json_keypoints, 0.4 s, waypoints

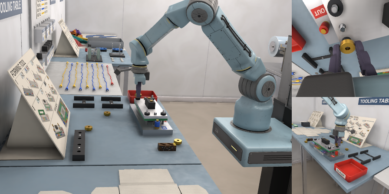R 516 -155 89, 0 0 -100, 8 100 0, 26. Base. Camera 748 1255 480, -18 -94 -27, -98 17 7
{"arm": {"points": [515.7, -155.8, 208.6, 513.8, -178.6, 88.6, 517.4, -132.3, 88.7]}, "base": [0.0, 0.0, 0.000]}

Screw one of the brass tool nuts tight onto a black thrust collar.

{"arm": {"points": [505.9, -149.1, 208.6, 497.1, -155.0, 88.6, 513.4, -143.3, 88.5]}, "base": [0.0, -0.2, 0.000]}
